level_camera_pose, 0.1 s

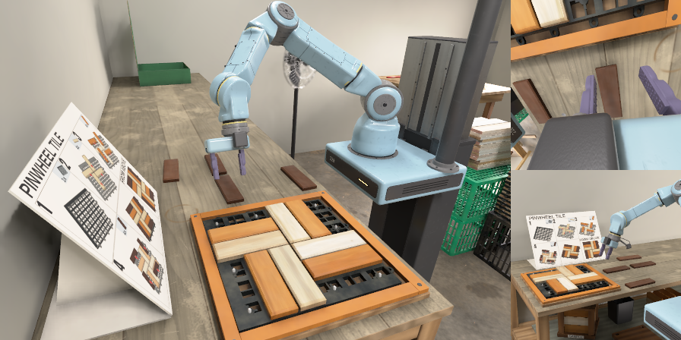R -37 354 719, 12 93 -36, -94 0 -34, 56. Base. Camera 1304, 0 44 90, 100 0 0
R491588430512593464406500466056 B500500500

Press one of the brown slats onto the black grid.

R488593442513592464406500466056
